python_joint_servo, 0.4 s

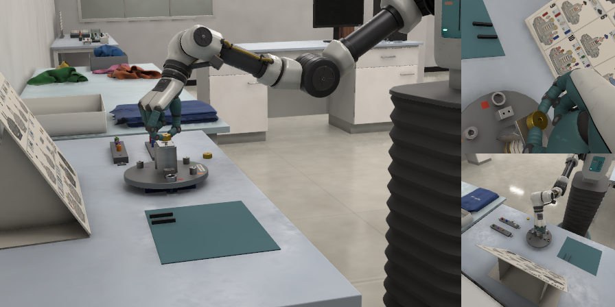R joints 53 8 63 25 -82 -32, 672 -242 106, 0 0 -100, 86 51 0, 9, tips 18 30 106, 18 64 108, 6 45 63, -10 43 56, -22 42 51. Torso joints 327. Base. Camera 1051 1013 407, -38 -89 -25, -92 40 -2
arm.servo_j([0.921, 0.131, 1.108, 0.435, -1.431, -0.551])
arm.gripper.move(0.009)
arm.move_thumb(0.018, 0.030, 0.106)
arm.move_index(0.018, 0.064, 0.108)
arm.move_middle(0.006, 0.045, 0.063)
arm.move_ring(-0.010, 0.043, 0.056)
arm.move_little(-0.022, 0.042, 0.051)
torso.move(0.327)
base.move(0.000, 0.000, 0.000)

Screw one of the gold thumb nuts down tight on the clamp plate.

arm.servo_j([0.894, 0.124, 1.133, 0.413, -1.405, -0.550])
arm.gripper.move(0.000)
arm.move_thumb(0.019, 0.037, 0.103)
arm.move_index(0.019, 0.056, 0.104)
arm.move_little(-0.021, 0.042, 0.051)
